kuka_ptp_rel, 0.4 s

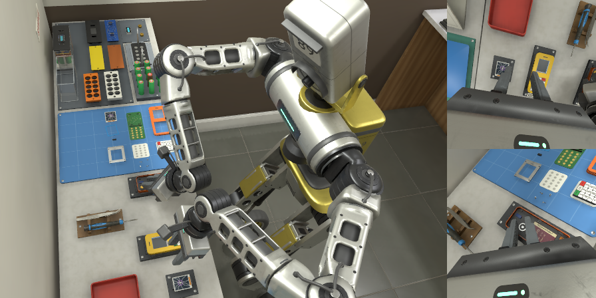R joints 101 0 -126 100 -108 92 -28, 442 -86 24, 45 -54 -71, -77 -64 0, 16. L joints 101 49 -104 122 -106 74 -109, 437 164 94, 34 -3 -94, -8 -100 0, 40. Torso joints 349. Base. Camera 572 534 1006, -30 -54 -78, -93 34 12

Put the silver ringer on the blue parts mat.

R: PTP_REL {A1 1.74, A2 0.59, A3 1.20, A4 1.09, A5 1.22, A6 0.86, A7 -0.68}
R: GRIP(13.0)
L: PTP_REL {A1 0.02, A2 0.06, A3 -0.01, A4 0.10, A5 -0.03, A6 0.00, A7 0.05}
